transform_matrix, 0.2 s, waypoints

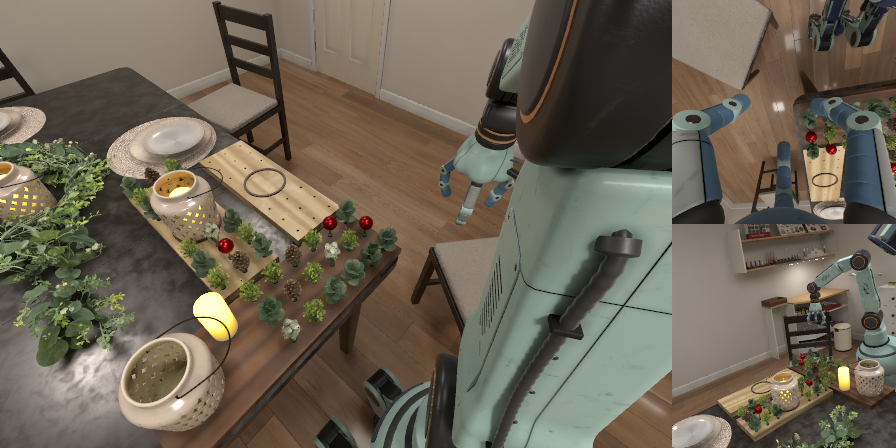R 174 -305 248, 1 -4 -100, 59 81 -3, 73, tips 0 -51 147, 36 20 147, -36 21 147. Base. Head -42 50. Camera 35 159 676, 48 -43 -76, -67 -74 0
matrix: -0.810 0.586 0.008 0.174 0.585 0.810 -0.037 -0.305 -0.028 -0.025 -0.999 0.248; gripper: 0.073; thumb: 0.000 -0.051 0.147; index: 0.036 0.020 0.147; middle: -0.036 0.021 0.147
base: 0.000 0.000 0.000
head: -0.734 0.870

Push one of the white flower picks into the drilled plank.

matrix: -0.733 0.681 0.009 0.187 0.680 0.733 -0.031 -0.253 -0.028 -0.017 -0.999 0.243; gripper: 0.058; thumb: 0.000 -0.040 0.147; index: 0.031 0.017 0.147; middle: -0.031 0.018 0.147
